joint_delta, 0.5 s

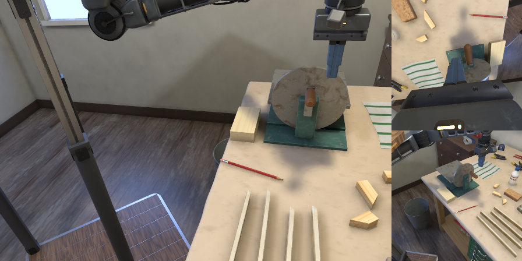R joints 33 101 84 60 83 101 41, 625 -600 251, -1 0 -100, -70 72 1, 0. Torso joints 342. Camera 108 -1017 548, 33 75 -57, 88 -46 -11

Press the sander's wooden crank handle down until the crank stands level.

R501500502492503499505501
